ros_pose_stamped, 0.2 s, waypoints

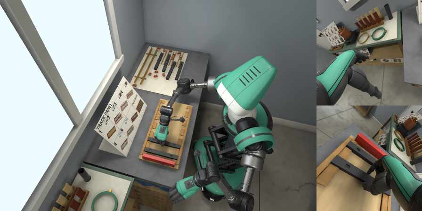R 545 36 840, 0 1 -100, 42 91 1, 15, tips 15 26 124, 16 67 125, 7 45 62, -10 43 56, -22 42 51. L 515 386 1026, 1 -1 -100, -99 -17 -1, 96, tips 15 12 123, 21 -106 124, 4 -106 125, -13 -107 122, -28 -104 102. Base. Camera 662 646 2046, -8 -60 -80, -99 14 0
right_pose: {position: {x: 0.5451, y: 0.0364, z: 0.8404}, orientation: {x: 0.215, y: 0.977, z: 0.003, w: 0.001}}
right_gripper: {position: 0.0153}
right_thumb: {thumb_x: 0.0150, thumb_y: 0.0260, thumb_z: 0.1243}
right_index: {index_x: 0.0155, index_y: 0.0672, index_z: 0.1251}
right_middle: {middle_x: 0.0068, middle_y: 0.0454, middle_z: 0.0623}
right_ring: {ring_x: -0.0099, ring_y: 0.0428, ring_z: 0.0561}
right_little: {little_x: -0.0219, little_y: 0.0419, little_z: 0.0508}
left_pose: {position: {x: 0.5151, y: 0.3861, z: 1.0261}, orientation: {x: -0.765, y: 0.644, z: -0.006, w: 0.001}}
left_gripper: {position: 0.0960}
left_thumb: {thumb_x: 0.0151, thumb_y: 0.0120, thumb_z: 0.1231}
left_index: {index_x: 0.0211, index_y: -0.1057, index_z: 0.1242}
left_middle: {middle_x: 0.0040, middle_y: -0.1062, middle_z: 0.1253}
left_ring: {ring_x: -0.0125, ring_y: -0.1069, ring_z: 0.1215}
left_little: {little_x: -0.0281, little_y: -0.1044, little_z: 0.1022}
base: {forward: 0.0000, left: 0.0000, turn_left: 0.000}

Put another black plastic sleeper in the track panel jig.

right_pose: {position: {x: 0.5445, y: 0.0361, z: 0.8520}, orientation: {x: 0.215, y: 0.977, z: 0.004, w: 0.001}}
right_gripper: {position: 0.0214}
right_thumb: {thumb_x: 0.0151, thumb_y: 0.0214, thumb_z: 0.1242}
right_index: {index_x: 0.0156, index_y: 0.0722, index_z: 0.1253}
right_middle: {middle_x: 0.0068, middle_y: 0.0434, middle_z: 0.0693}
right_ring: {ring_x: -0.0099, ring_y: 0.0408, ring_z: 0.0621}
right_little: {little_x: -0.0219, little_y: 0.0408, little_z: 0.0538}
left_pose: {position: {x: 0.5149, y: 0.3860, z: 1.0262}, orientation: {x: -0.765, y: 0.644, z: -0.006, w: 0.001}}
base: {forward: 0.0001, left: 0.0000, turn_left: 0.000}
